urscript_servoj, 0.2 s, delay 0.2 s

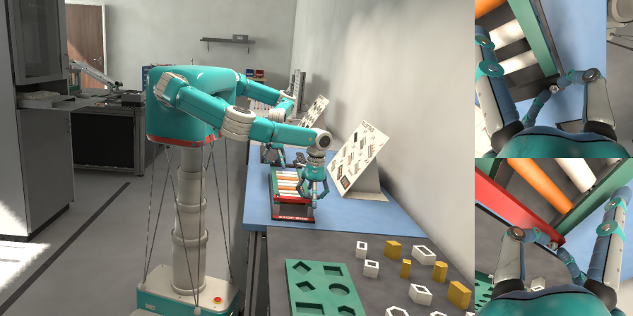R joints 70 36 -71 66 80 -81 29, 560 -210 77, 0 0 -100, 97 23 0, 19, tips 0 -16 111, 92 0 112, 0 16 111, -96 0 108. L joints 62 46 -76 123 -112 86 -50, 333 150 75, 1 0 -100, -75 -66 0, 18, tips 0 16 111, 96 0 108, 0 -16 111, -96 0 108. Torso joints 484. Base. Camera 696 -1468 559, -30 91 -27, 94 33 6
servoj([1.2238, 0.6339, -1.2381, 1.1461, 1.3951, -1.4090, 0.5028]) # right
rq_move(217) # right
set_thumb([0.000, -0.016, 0.111]) # right
set_index([0.092, 0.000, 0.112]) # right
set_middle([0.000, 0.016, 0.111]) # right
set_ring([-0.096, 0.000, 0.108]) # right
servoj([1.0830, 0.7975, -1.3230, 2.1386, -1.9496, 1.4925, -0.8757]) # left
rq_move(218) # left
set_thumb([0.000, 0.016, 0.111]) # left
set_index([0.096, 0.000, 0.108]) # left
set_middle([0.000, -0.016, 0.111]) # left
set_ring([-0.096, 0.000, 0.108]) # left
set_torso([0.484])
set_base([0.000, 0.000, 0.0000])

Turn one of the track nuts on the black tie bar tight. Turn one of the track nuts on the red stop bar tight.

servoj([1.2287, 0.6351, -1.2456, 1.1439, 1.4029, -1.4054, -0.0987]) # right
rq_move(218) # right
set_index([0.096, 0.000, 0.108]) # right
set_ring([-0.096, 0.000, 0.109]) # right
servoj([1.0009, 0.7710, -1.2348, 2.1330, -1.9832, 1.5687, -0.1932]) # left
set_middle([0.000, -0.015, 0.111]) # left
set_ring([-0.096, 0.000, 0.109]) # left
set_base([0.000, 0.000, 0.0003])
